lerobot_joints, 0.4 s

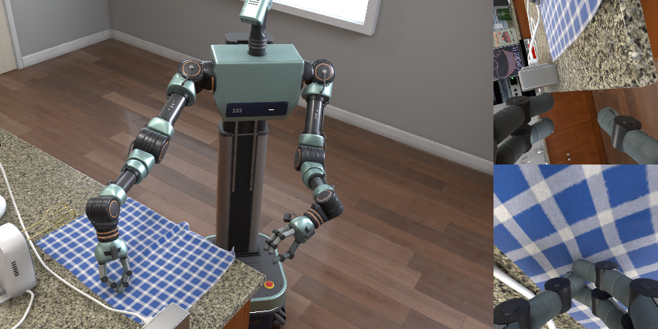R joints 60 28 29 29 -74 -137, 705 -497 936, 38 10 -92, -35 94 -4, 0, tips 0 -1 146, 12 5 146, -12 4 148. L joints 35 -11 68 48 -67 -72, 690 -42 999, 43 -81 -40, -4 42 -91, 36, tips 0 27 145, 12 -26 147, -12 -26 147. Torso joints 739. Camera 1742 -362 2061, -81 17 -56, 17 98 6
{"right_j1.pos": 59.5, "right_j2.pos": 27.8, "right_j3.pos": 29.5, "right_j4.pos": 28.7, "right_j5.pos": -74.3, "right_j6.pos": -136.9, "right_grip.pos": 0, "right_thumb_x.pos": 0.0, "right_thumb_y.pos": -1.5, "right_thumb_z.pos": 145.7, "right_index_x.pos": 11.5, "right_index_y.pos": 5.3, "right_index_z.pos": 145.7, "right_middle_x.pos": -11.5, "right_middle_y.pos": 3.6, "right_middle_z.pos": 148.0, "left_j1.pos": 34.9, "left_j2.pos": -11.2, "left_j3.pos": 68.4, "left_j4.pos": 47.6, "left_j5.pos": -67.4, "left_j6.pos": -72.2, "left_grip.pos": 29, "left_thumb_x.pos": 0.0, "left_thumb_y.pos": 27.2, "left_thumb_z.pos": 145.4, "left_index_x.pos": 11.5, "left_index_y.pos": -26.1, "left_index_z.pos": 147.0, "left_middle_x.pos": -11.5, "left_middle_y.pos": -25.9, "left_middle_z.pos": 146.7, "t1.pos": 739.1}

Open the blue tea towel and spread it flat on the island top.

{"right_j1.pos": 61.1, "right_j2.pos": 28.0, "right_j3.pos": 24.7, "right_j4.pos": 28.5, "right_j5.pos": -67.0, "right_j6.pos": -140.4, "right_grip.pos": 0, "right_thumb_x.pos": 0.0, "right_thumb_y.pos": 7.9, "right_thumb_z.pos": 141.4, "right_index_x.pos": 11.5, "right_index_y.pos": -2.2, "right_index_z.pos": 143.5, "right_middle_x.pos": -11.5, "right_middle_y.pos": -6.8, "right_middle_z.pos": 143.2, "left_j1.pos": 35.1, "left_j2.pos": -11.3, "left_j3.pos": 68.0, "left_j4.pos": 47.5, "left_j5.pos": -67.3, "left_j6.pos": -72.3, "left_grip.pos": 29, "left_thumb_x.pos": 0.0, "left_thumb_y.pos": 27.9, "left_thumb_z.pos": 146.1, "left_index_x.pos": 11.5, "left_index_y.pos": -26.3, "left_index_z.pos": 147.0, "left_middle_x.pos": -11.5, "left_middle_y.pos": -26.0, "left_middle_z.pos": 146.6, "t1.pos": 738.7}
